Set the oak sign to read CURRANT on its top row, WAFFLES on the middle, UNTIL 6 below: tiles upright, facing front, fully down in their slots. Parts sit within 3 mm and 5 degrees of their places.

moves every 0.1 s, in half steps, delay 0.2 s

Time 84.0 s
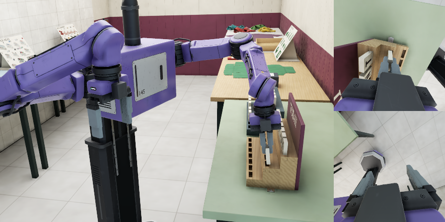C520 R462582451500600500440500420094e387561466 L578632506510599491403512522011e574557593

L494504509
L497504507502500502500e503510505
L500506502505500507500
L504508499510500510500
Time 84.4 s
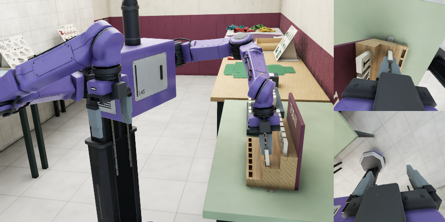C520 R462582450500600500440500420094e387561466 L577633507510599491403512522011e574557593

L505510497512500511500
L505512497510502510500
L505510497510500510500
L505508497507500507500
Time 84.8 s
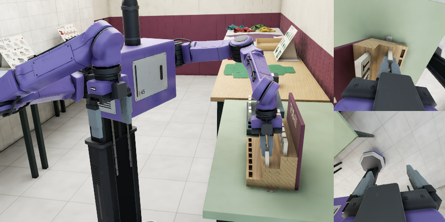C520 R462582450500600500440500420094e387561466 L578635506504600496403505523011e573560590

L502508498505500505500
L502506498
hold
hold
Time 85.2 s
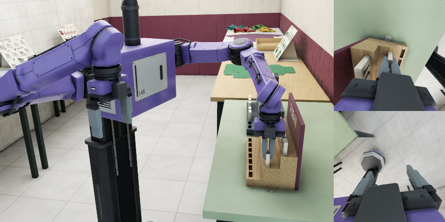C520 R462582451500600500441500420094e387561466 L578637506500600500403500523011e572561588

L502500500500500500500
hold
hold
L502500500500500500515
hold
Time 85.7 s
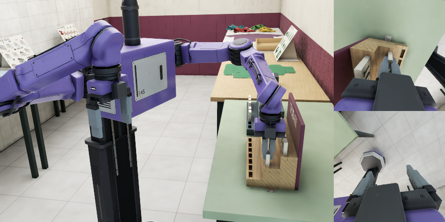C520 R462582451500600500441500420094e387561466 L578637506500600500403500523011e572562587

hold
hold
L498484500
L500462502
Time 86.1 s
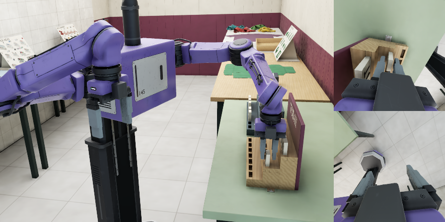C520 R462582451500600500440500420094e387561466 L579637506500600500403500523026e572562587

L504446523
L509442559e524468566
L513456598e533470600
L518474626e535480625
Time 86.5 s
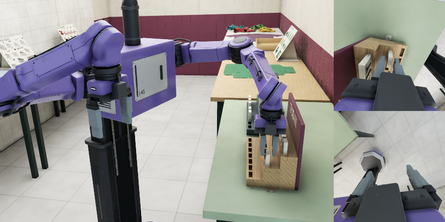C520 R462582450500600500440500420094e387561466 L579632508500600500403500523026e573557591

L521490641e528488636
L521500645e519496640
L521502645e509504640
L520504647e497506638
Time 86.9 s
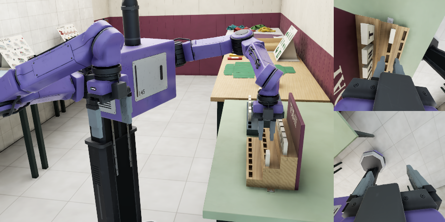C520 R462582451500600500441500420094e387561466 L582627528500600499403501523026e579555613

L520504647e486516642
L520506647
L520506647
L520506647
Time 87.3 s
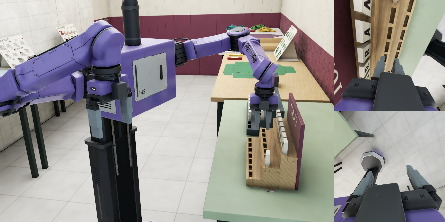C520 R462582451500600500440500420094e387561466 L585628552500600499403500523026e577556638

L520504647
L520504647
L520504647
L518506646
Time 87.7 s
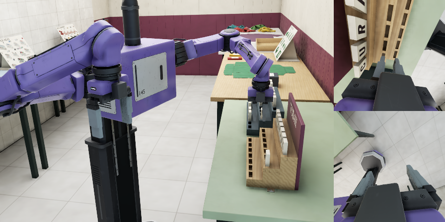C520 R462582451500600500440500420094e387561466 L589629576500600499403500523026e568561660

L520506647
L520506647
L520506647
L520508647e401540560
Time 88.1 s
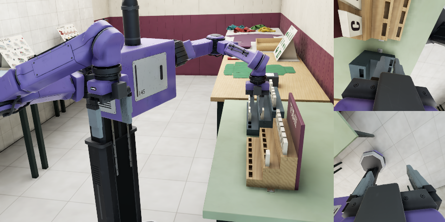C520 R462582451500600500441500420094e387561466 L592630600500600499403500523026e552570677

L520512647
L520520647
L520532638
L516550625
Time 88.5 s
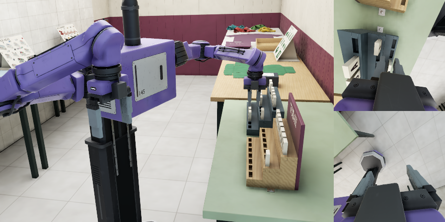C520 R462582451500600500441500420094e387561466 L595631621500600499403500523026e539575685

L512564596
L508570563
L504562531
L502548513
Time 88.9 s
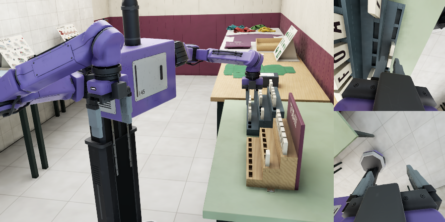C520 R462582451500600500441500420094e387561466 L598640644500600499403500523026e527581689

L501532504e500508498
Le500508498
hold
hold
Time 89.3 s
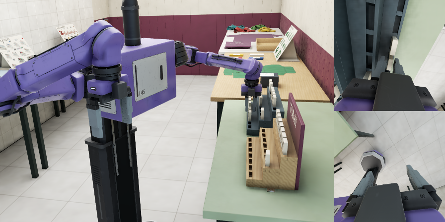C520 R462582451500600500441500420094e387561466 L599648646500600500403500523026e527582689

hold
L498498500500500500474
hold
hold
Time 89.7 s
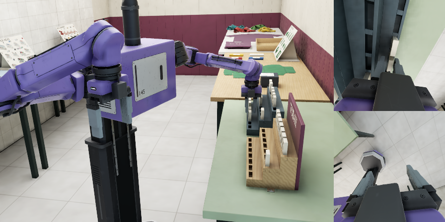C520 R462582451500600500441500420094e387561466 L599649647500600500403500523021e527582689

hold
L502494500
L502474500
L500448498
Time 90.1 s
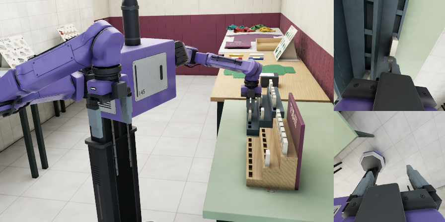C520 R462582451500600500441500420094e387561466 L598649647500600500403500523011e527582689

L501414494
L499390485
L494382466
L489386441
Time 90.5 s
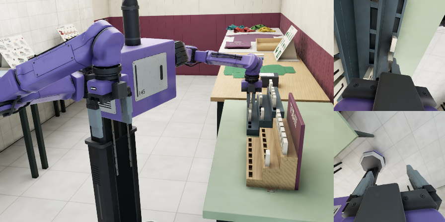C520 R462582451500600500440500420094e387561466 L599640646500600500403500523011e526581689

L487418410
L484450383
L481482366
L478496361
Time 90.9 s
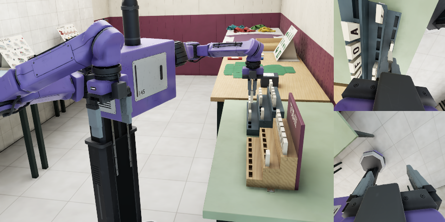C520 R462582451500600500440500420094e387561466 L597622633500600500403500523011e534575688

L476504361
L477504359
L479506359
L479506357498500498500
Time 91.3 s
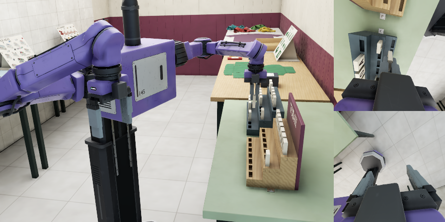C520 R462582451500600500441500420094e387561466 L594622613500600501403500523011e544571683

L481506358496500497500
L479506357495500495500
L479506359493500495500
L479506359493500495500
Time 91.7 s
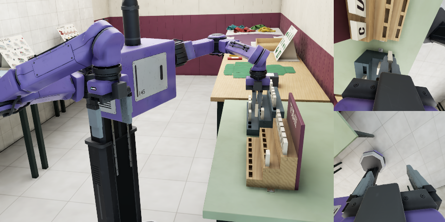C520 R462582451500600500441500420094e387561466 L590624586501600500403501523011e564564666

L481506358493500495500
L481504358493500495500
L481504356491500494500e542488378
L481506358491500492500
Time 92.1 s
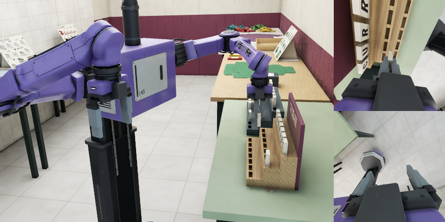C520 R462582451500600500440500420094e387561466 L586625563504600498403504523011e575559647

L481508358
L481508360493500493500
L482510364493500495500e504504374
L484512375493500495500e497512389
